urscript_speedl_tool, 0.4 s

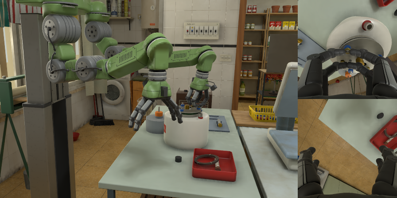R 28 275 870, 0 100 1, 87 0 50, 126, tips 19 -85 140, 18 85 140, -18 85 140, -18 -85 140. L 234 315 1292, -11 98 14, -77 1 -64, 7, tips 19 12 131, 18 -12 130, -18 -5 130, -18 6 130. Base. Camera 503, 0 21 98, 100 -1 0

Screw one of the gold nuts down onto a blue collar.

speedl(in_tool([0.000, 0.000, 0.000, 0.00, 0.00, 0.00]), a=5) # right
rq_move(0) # right
set_thumb([0.000, 0.000, 0.000]) # right
set_index([0.000, 0.000, 0.000]) # right
set_middle([0.000, 0.000, 0.000]) # right
set_ring([0.000, 0.000, 0.000]) # right
speedl(in_tool([-0.001, 0.000, -0.001, 0.00, -0.01, 0.02]), a=5) # left
rq_move(241) # left
set_thumb([0.000, 0.013, 0.006]) # left
set_index([0.000, -0.017, 0.008]) # left
set_middle([0.000, -0.015, 0.007]) # left
set_ring([0.000, 0.015, 0.006]) # left
set_base([0.000, 0.000, 0.000])
